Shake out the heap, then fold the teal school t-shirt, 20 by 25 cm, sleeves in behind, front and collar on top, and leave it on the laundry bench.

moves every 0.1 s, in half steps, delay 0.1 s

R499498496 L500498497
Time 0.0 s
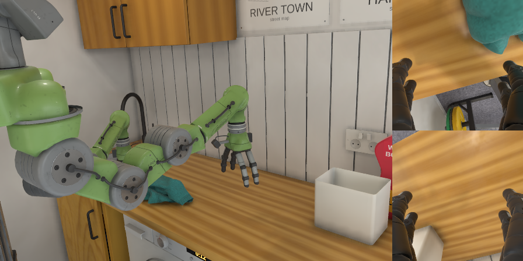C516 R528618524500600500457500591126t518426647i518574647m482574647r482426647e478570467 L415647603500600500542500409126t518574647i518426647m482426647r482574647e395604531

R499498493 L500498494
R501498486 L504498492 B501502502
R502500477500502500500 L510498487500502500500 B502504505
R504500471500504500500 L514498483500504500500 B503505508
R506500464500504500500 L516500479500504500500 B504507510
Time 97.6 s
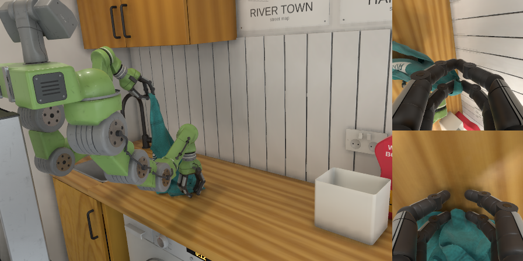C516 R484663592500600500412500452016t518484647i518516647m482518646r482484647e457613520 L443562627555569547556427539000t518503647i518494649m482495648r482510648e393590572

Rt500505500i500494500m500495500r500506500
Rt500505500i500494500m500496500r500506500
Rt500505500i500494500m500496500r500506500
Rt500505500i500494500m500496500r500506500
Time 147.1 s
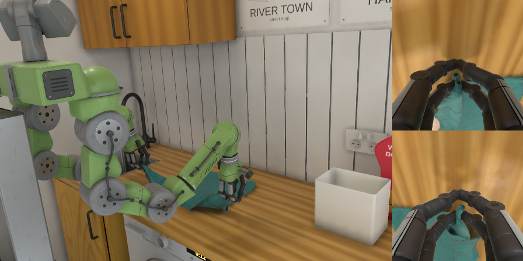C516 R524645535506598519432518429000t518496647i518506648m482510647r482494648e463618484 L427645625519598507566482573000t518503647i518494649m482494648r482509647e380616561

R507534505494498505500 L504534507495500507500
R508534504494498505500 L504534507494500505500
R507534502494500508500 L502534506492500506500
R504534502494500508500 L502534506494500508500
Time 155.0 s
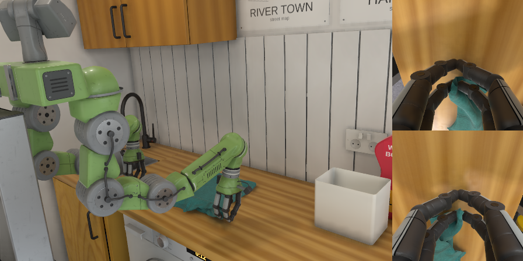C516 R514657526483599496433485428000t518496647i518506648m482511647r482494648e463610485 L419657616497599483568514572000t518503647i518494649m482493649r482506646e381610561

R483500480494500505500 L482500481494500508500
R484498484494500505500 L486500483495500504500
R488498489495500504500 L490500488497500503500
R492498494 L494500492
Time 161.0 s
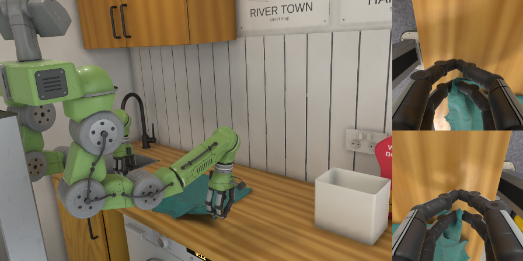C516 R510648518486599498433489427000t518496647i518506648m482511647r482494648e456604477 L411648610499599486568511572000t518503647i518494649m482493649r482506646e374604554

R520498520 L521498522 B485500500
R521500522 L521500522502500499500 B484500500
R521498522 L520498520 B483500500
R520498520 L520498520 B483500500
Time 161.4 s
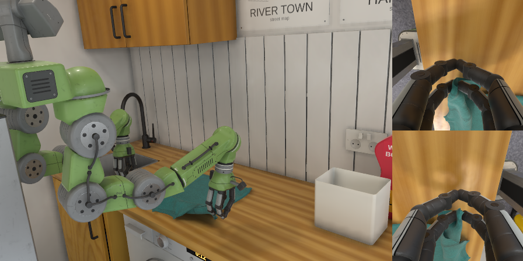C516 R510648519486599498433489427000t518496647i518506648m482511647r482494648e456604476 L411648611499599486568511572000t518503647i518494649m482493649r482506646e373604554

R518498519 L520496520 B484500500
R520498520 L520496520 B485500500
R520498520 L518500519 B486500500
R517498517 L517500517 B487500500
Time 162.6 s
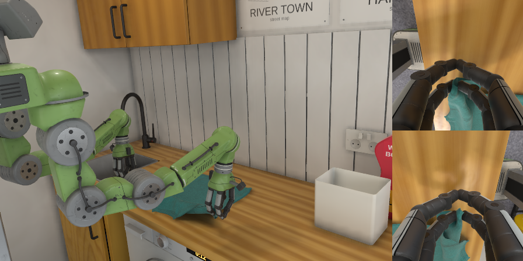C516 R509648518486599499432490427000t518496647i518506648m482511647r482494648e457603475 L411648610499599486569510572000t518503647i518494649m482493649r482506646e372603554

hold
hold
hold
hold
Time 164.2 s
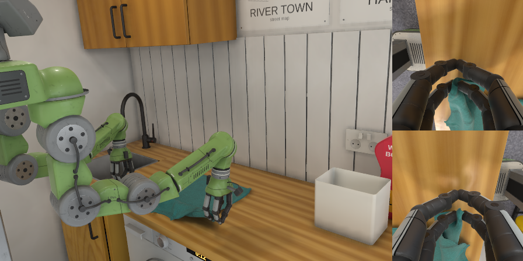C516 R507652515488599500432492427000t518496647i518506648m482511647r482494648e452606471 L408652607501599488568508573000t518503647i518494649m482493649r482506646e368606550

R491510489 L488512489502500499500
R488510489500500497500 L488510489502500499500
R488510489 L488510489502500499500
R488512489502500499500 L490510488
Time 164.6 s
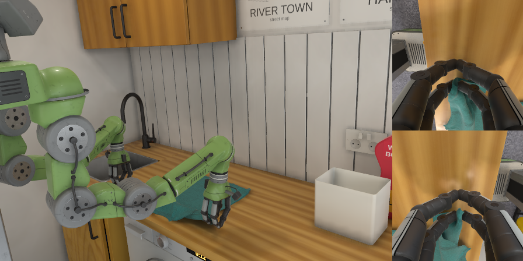C516 R505655513489599501432493427000t518496647i518506648m482511647r482494648e449608469 L407654605501599489568507573000t518503647i518494649m482493649r482506646e366609547

R491512489 L490512488502500499500
R489510491502500499500 L491512489502500499500
R489510491502500499500 L491510489502500499500
R488512489502500499500 L491510489502500499500
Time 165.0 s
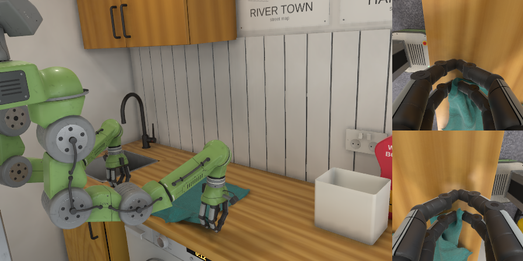C516 R503657511490599502432494427000t518496647i518506648m482511647r482494648e447611467 L405657603502599490568506573000t518503647i518494649m482493649r482506646e365611544

R488510489502500499500 L490510488502500499500
R488510489502500499500 L490510488502500499500
R489510491502500499500 L490512488502500499500
R491510492502500499500 L492510491
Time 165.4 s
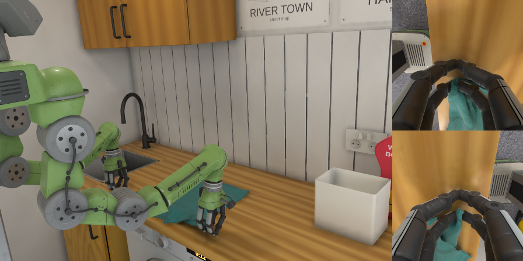C516 R501660510491600503432496427000t518496647i518506648m482511647r482494648e444613465 L403660601503600491568504573000t518503647i518494649m482493649r482506646e363614541

R493506495 L495506494502500499500
hold
R497500497
hold
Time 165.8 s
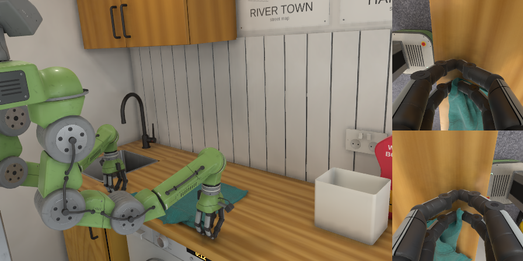C516 R500661509491600503432497427000t518496647i518506648m482511647r482494648e443614464 L402661600504600492568503573000t518503647i518494649m482493649r482506646e362615540

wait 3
L497500497
hold
R497498497 L497498497
hold
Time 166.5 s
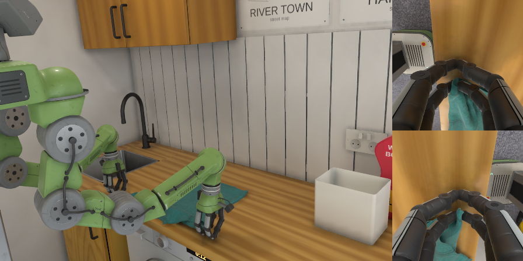C516 R500661509491600503432497427000t518496647i518506648m482511647r482494648e443614464 L402661600504600492568503573000t518503647i518494649m482493649r482506646e362615540

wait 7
Ri500462474
Rt500521487i500467479m500468481r500533479 Lt500479487i500533478m500533478r500472482
Rt500505495i500488491m500485492r500513491 Lt500496494i500513490m500513490r500490493
Rt500489499i500508498m500504498r500492498 Lt500512499i500492497m500493497r500508500
Rt500485500i500514499m500508499r500487499 Lt500514500i500487499m500488498r500513501
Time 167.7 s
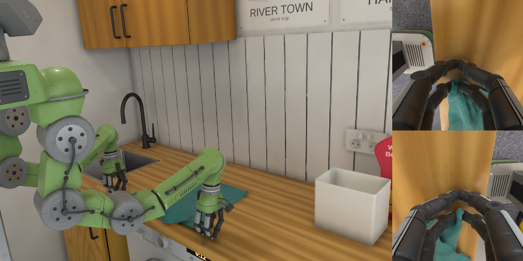C516 R500661509491600503432497427000t518495647i518506647m482511647r482493648e443614464 L402661600504600492568503573000t518505646i518494647m482492648r482506645e362615540

Rm500510500r500486499 Lt500513501m500487499r500515502
Li500491501
Rt500498500m500503500r500496500 Lm500496500r500503500
Ri500501500r500500501
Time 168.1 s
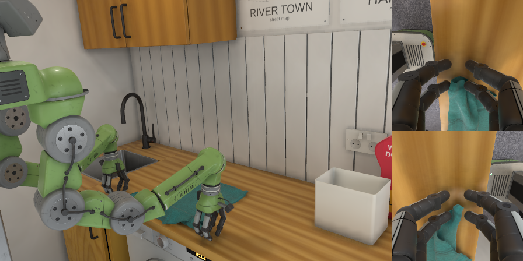C516 R500661508491600503432497427022t518481647i518519647m482520646r482480646e443614464 L402661600504600492568503573021t518519647i518482647m482480646r482520646e362615540

Lm500501500
Rr500501500 Lr500499500
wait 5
R508488491502500499500t500496500i500504500m500504500r500496500 L490488506502500499500t500504500i500495500m500496500r500504500
R516474481503500497500t500491500i500509500m500508500r500491500 L482474515503500497500t500509500i500491500m500492500r500509500
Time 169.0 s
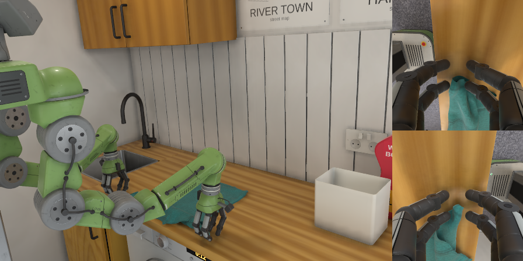C516 R500661508491600503432497427022t518481647i518519647m482520646r482481646e443614464 L402661600504600492568503573022t518519647i518481646m482480646r482519646e362615540

R520452480506502495500r500492500 L480452520505498493500t500508500
R521434488508506491500 L486436520506494492500
R523426502509516489500 L500426521511484491500
R523428518509524489500 L518428524511476491500
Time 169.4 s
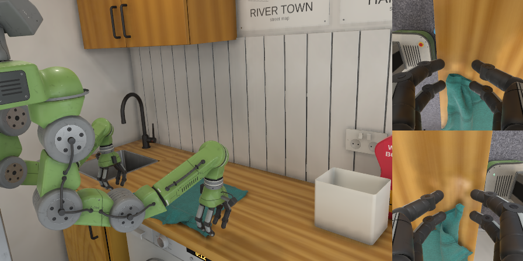C516 R505650506497600509429504429039t518472647i518528647m482527646r482473647e444610463 L399650605509600496566497575039t518528647i518473646m482473646r482528646e360610541

R527438529509530492500 L529438528508470491500
R532452535509534495500 L534452534506466492500
R532474535506538498500 L534472534505462493500
R531488537504538499500 L536488533502462496500
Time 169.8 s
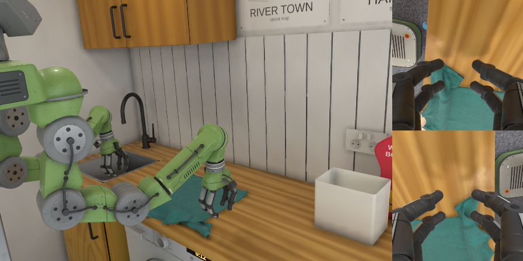C516 R511638512504599515416511447040t518472647i518528647m482527646r482472647e450608467 L405638611514599505547489588040t518528647i518472646m482473646r482528646e364605546

R527498538506538500500 L536498527499462496500
R524498537506538500500 L538498526499462496500
R519498539504538502500 L539498522499462496500
R518496543504536502500 L541496520500462494500
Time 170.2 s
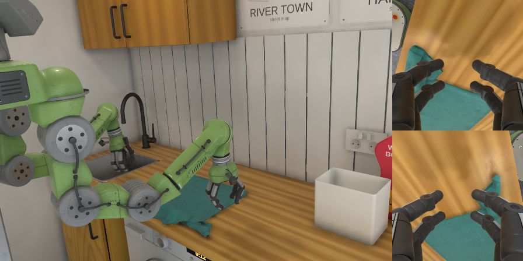C516 R517638521507598516404511473040t518472647i518528647m482527646r482472647e455609472 L413638618515599508521489597040t518528647i518472646m482473646r482528646e368603551

R516498544506536500500 L543498516500464494500
R515498545506538500500 L544498515499464496500
R510498546504538502500 L547498513498462494500
R509498548505538503500 L546498511498462494500
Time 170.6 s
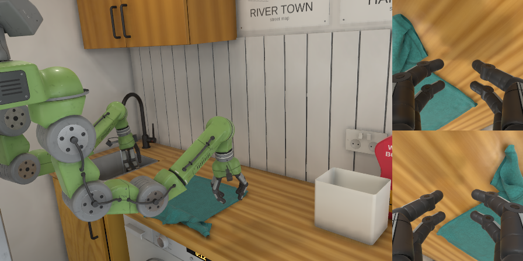C516 R521638531510598516401510500040t518472647i518528647m482527646r482472647e459609479 L423638622515598511494490599040t518528647i518472646m482473646r482528646e373600554

R507498549505538503500 L547498510498462494500
R506498547505538503500 L548498507499462496500
R503498550505538503500 L549498506498464494500
R502498548505538503500 L549498503496464495500
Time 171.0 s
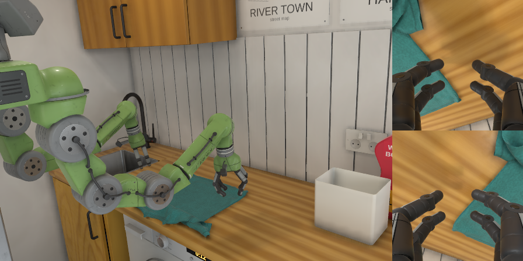C516 R522638541511598516404507527040t518472647i518528647m482527646r482472647e462607485 L433638624515598513466492594040t518528647i518472646m482473646r482528646e379597557

R500496550504536502500 L551496501496462495500
R499496551504536502500 L551496501498462494500
R497498552505538503500 L552498500498464494500
R496498551505536503500 L550498497496464495500
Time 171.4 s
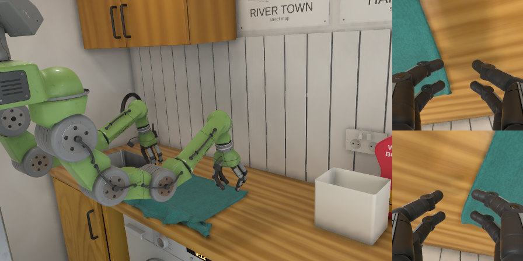C516 R523638552513598515415504552040t518472647i518528647m482527646r482472647e463604493 L444638626515598514442497581040t518528647i518472646m482473646r482528646e386592559

R495496541505530503500 L541498496496470495500
R495496528504522502500 L529498497499478496500
R496498514503512500500 L513498497
L503496497502496499500
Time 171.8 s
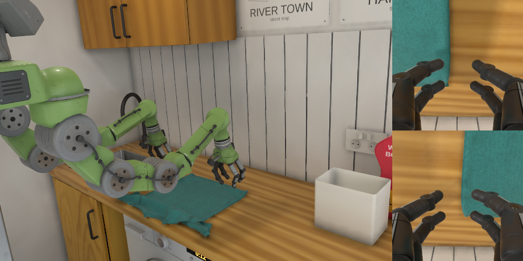C516 R522638561514598515427500568040t518472647i518528647m482527646r482472647e464602497 L453638626514598515427500569040t518528647i518472646m482473646r482528646e391589560

hold
L497498497
hold
B506500500
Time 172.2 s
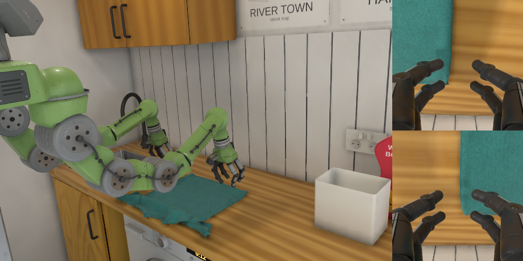C516 R522638561514598515427500568040t518472647i518528647m482527646r482472647e464602497 L453638625514598516427500568040t518528647i518472646m482473646r482528646e391589560

B517500500
B529500500
B536500499
B540500499
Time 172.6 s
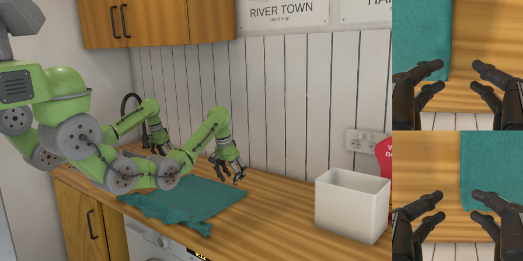C516 R527637566515598515427500568040t518472647i518528647m482527646r482472647e471601504 L457637631515598516427500568040t518528647i518472646m482473646r482528646e398589568

B539500499
B533500500
B522500500
B510500500
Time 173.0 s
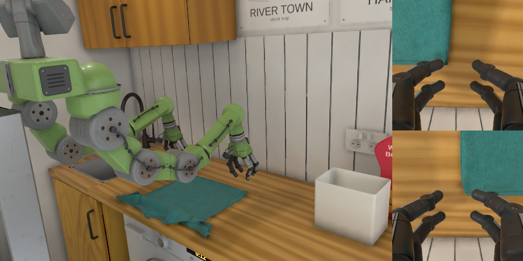C516 R539639578514598515427500568040t518472647i518528647m482527646r482472647e480602514 L470639643514598515427500568040t518528647i518472646m482473646r482528646e407589578

hold
hold
hold
hold
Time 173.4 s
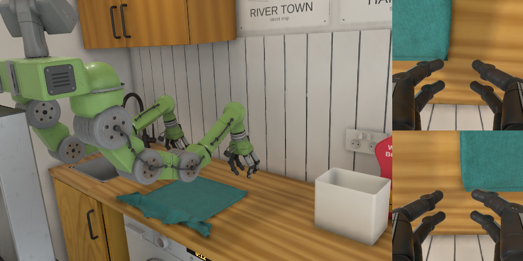C516 R538637577515598515427500569040t518472647i518528647m482527646r482472647e480602514 L469637642515598516427500568040t518528647i518472646m482473646r482528646e407589578

hold
hold
hold
hold
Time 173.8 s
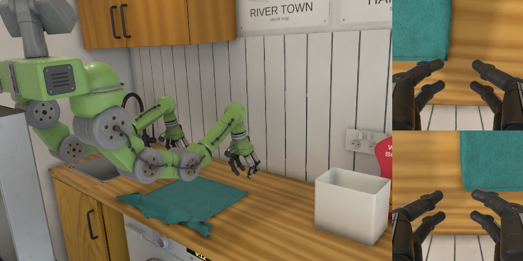C516 R539638579514598515427500569040t518472647i518528647m482527646r482472647e481602514 L470638644514598515427500568040t518528647i518472646m482473646r482528646e407589578

hold
hold
R500506506t500497500i500502500m500503500r500497500e505506509 L507506499t500503500i500497500m500497500r500502500e510506505
R500512516502500499500 L517512499502500499500
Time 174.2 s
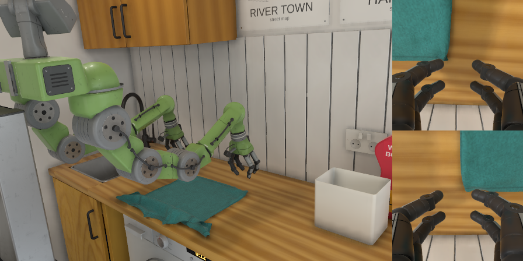C516 R539638578515598515427500569040t518472647i518528647m482528646r482472647e481602515 L470638643514598516427500568040t518528647i518472646m482473646r482528646e408590578

R499522527t500498500i500502500 L529522497t500502500
R499524533503500497500 L536524496503500497500i500499500
R496536529503500497500 L533536493503500497500
R498538525 L529538494
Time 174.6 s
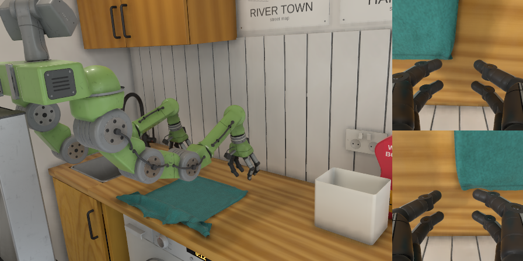C516 R539643584515598516427500569045t518469647i518530647m482530646r482470647e480603517 L476643643515597517427500568045t518531647i518470647m482470646r482530646e411591579

R497540521503500497500 L523540493
R496544517 L519544495502500499500
R495548512 L513548497
R496546508 L509548498
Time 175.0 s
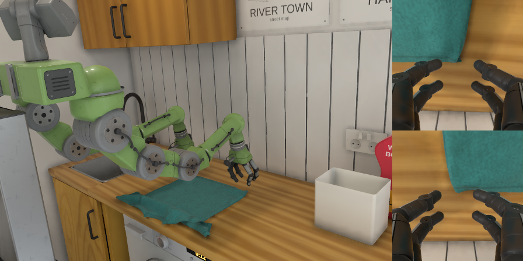C516 R539652589516597517427500569045t518469647i518530647m482530646r482469647e480604519 L481652642516597517427500568045t518531647i518470647m482470646r482530646e414593579

R497540503 L503538497
R498526501 L500526497
R496512498 L497512497
R497502497
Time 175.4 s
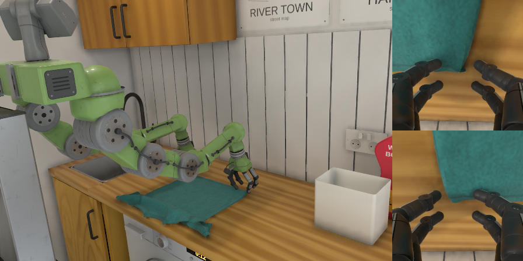C516 R539660590516597517427500569045t518469647i518530647m482530646r482469647e479605519 L483660643516597517427500568045t518531647i518470647m482470646r482530646e415595579

L497498497
hold
hold
R499500498 L499500498
R499504498 L499504498
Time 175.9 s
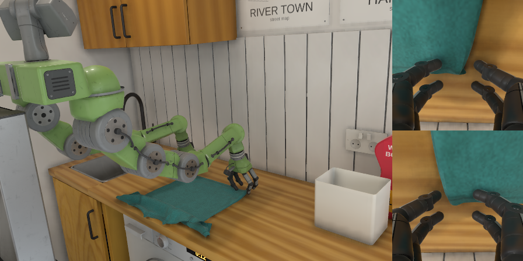C516 R539660590516597517427500569045t518469647i518530647m482530646r482469647e479605519 L482660642516597518427500568045t518531647i518470647m482470646r482530646e415595579

R497504497 L497504497
R497504497 L497504497
R497504497 L497504497
R497504497 L497504497
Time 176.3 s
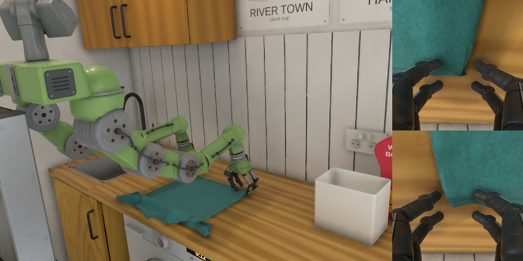C516 R539661590516597517427500569045t518469647i518530647m482530646r482469647e479605519 L483662642516597518427500568045t518531647i518470647m482470646r482530646e415595579

R497504497
hold
hold
Rt500504500i500497500m500497500r500503500 L499502498t500497500i500503500m500503500r500497500
Rt500505500i500495500m500496500r500505500 L497504497t500495500i500504500m500504500r500495500
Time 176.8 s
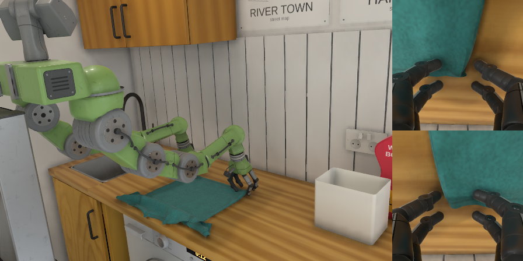C516 R539662590516597518427500569045t518469647i518530647m482530646r482469647e479605519 L483662642516597518427500568045t518530647i518470646m482470646r482530646e415595579

R497504497t500505500m500496500 Lt500495500i500504500
Rt500505500i500495500m500496500r500505500 Lt500495500i500504500m500504500r500496500
Rt500505500i500495500m500496500r500505500 Lt500495500i500504500m500504500r500496500
Rt500505500i500495500m500496500r500505500 L497502500t500495500i500504500m500504500r500496500
